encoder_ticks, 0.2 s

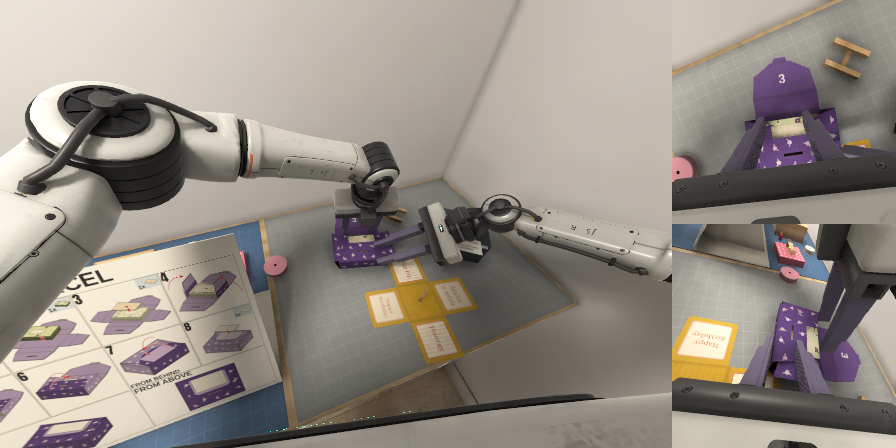R joints 58 65 -80 101 -54 43 -88, 455 -155 899, 15 79 -60, 98 -3 20, 34. L joints 99 -12 -116 67 -89 64 79, 529 -107 912, 31 -1 -95, -3 -100 0, 59. Torso joints 398. Base. Camera 148 -8 1365, 66 -7 -75, -11 -99 0
2705,2790,1135,3193,1436,2532,1044,34,3176,1912,726,2807,1040,2773,2944,59,398,0,0,2048

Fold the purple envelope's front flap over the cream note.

2704,2790,1134,3193,1434,2531,1044,34,3247,1956,672,2992,949,2720,3114,30,398,0,0,2048
